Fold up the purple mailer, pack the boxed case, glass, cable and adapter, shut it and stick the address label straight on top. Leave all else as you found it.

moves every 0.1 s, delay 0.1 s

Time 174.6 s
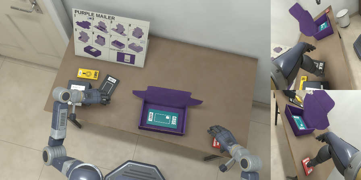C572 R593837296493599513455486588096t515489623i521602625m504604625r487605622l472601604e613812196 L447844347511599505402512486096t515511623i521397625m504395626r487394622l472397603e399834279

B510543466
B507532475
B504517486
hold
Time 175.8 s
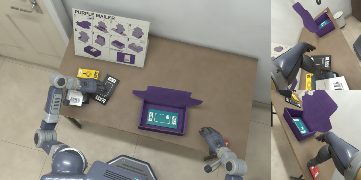C572 R583837295495599513463486592096t515489623i521602625m504604625r487605622l472601604e591812192 L442844359512599503401512495096t515511623i521397625m504395626r487394622l472397603e387834298

L516509517502515503500
L519511521502517504500
L519512521503517504500
L517511519503517504500
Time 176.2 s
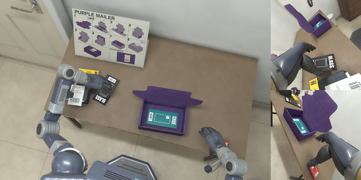C572 R583837295495599513463486592096t515489623i521602625m504604625r487605622l472601604e591812192 L449848367508600503402507517096t515511623i521397625m504395626r487394622l472397603e391829308

L514511517501517504500
L509520512498517503500
L504528507496516503500
L501519502498510502500
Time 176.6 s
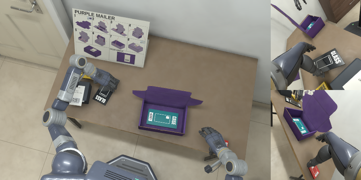C572 R583837295495599513463486592096t515489623i521602625m504604625r487605622l472601604e591812191 L454857374503600500409503542096t515511623i521397625m504395626r487394622l472397603e399822320

L500506500
hold
hold
L500516499e500502499
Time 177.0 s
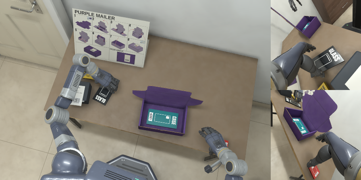C572 R583837295495599513463486592096t515489623i521602625m504604625r487605622l472601604e591812191 L454860374502600499412502547096t515511623i521397625m504395626r487394622l472397603e403822322

L501532499
L500530499500500500500
L500520499
L500509499
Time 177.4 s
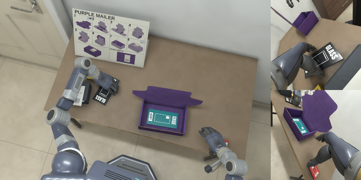C572 R583837295495599513463486592096t515489623i521602625m504604625r487605622l472601604e591812191 L454871374502600499412502547096t515511623i521397625m504395626r487394622l472397603e403824321

L499502499500500500500
hold
Lt501500500
Lt501492501i500502500m500504500r500504500l500503502
Li500503500m500505500r500505500
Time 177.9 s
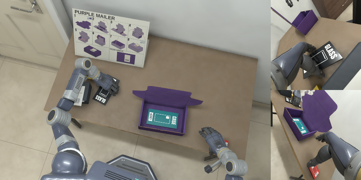C572 R583837295495599513463486592096t515489623i521602625m504604625r487605622l472601604e591812191 L455872374502600499412502547096t515511623i521398625m504395625r487394622l472397603e404825321

Lt500492501l500503502
Lt500492501m500506500r500505500l500503501
Lt500492501m500506501r500505500l500503502
Lm500506500r500505500l500505502
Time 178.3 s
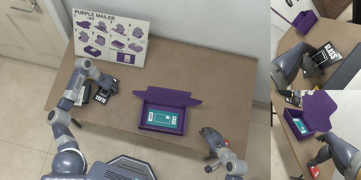C572 R583837295495599513463486592096t515489623i521602625m504604625r487605622l472601604e591812192 L454872374502600499412502547089t515505624i520404627m504400625r487401622l472402606e404825321

Lt500493500i501492498m500506500r500505500l500505502
Lt500493500r500505500l500502501
Lt500493500m500505500r500505500l500506502
Lt500497500m500506500r501500500l500509501
